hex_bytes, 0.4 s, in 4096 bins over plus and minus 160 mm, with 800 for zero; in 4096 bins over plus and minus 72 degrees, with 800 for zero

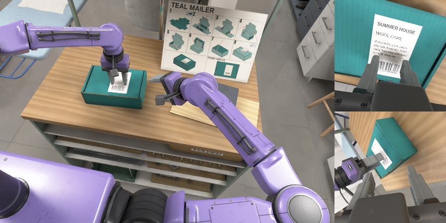R 3 565 480, -55 64 54, 46 77 -45, 60. L -156 647 581, 0 100 0, 100 0 -3, 40. Camera 749, 5 83 56, 100 -6 0

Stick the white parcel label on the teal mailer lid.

8008017FF8008008005B97948058BF800800800925
